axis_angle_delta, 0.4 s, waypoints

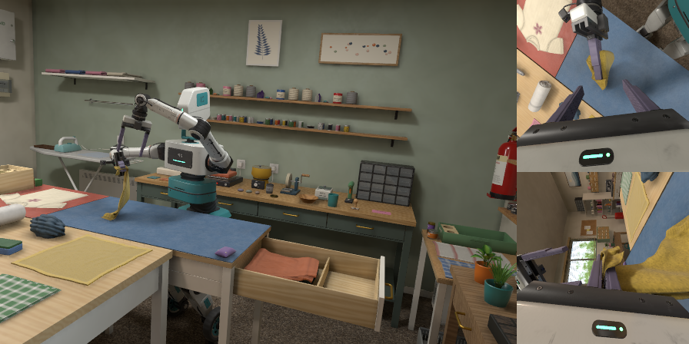R 484 -25 378, 47 88 0, -17 8 -98, 5. L 470 8 468, 11 -22 -97, -87 45 -20, 95. Base. Camera 1521 1558 724, -80 -58 -17, -60 80 8

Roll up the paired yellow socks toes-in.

right position: 0.0 0.0 0.0; rotation: 0.48 0.88 0.00 28.0; gripper: 0.0
left position: 0.0 0.0 0.0
base: 0.0 0.0 0.0
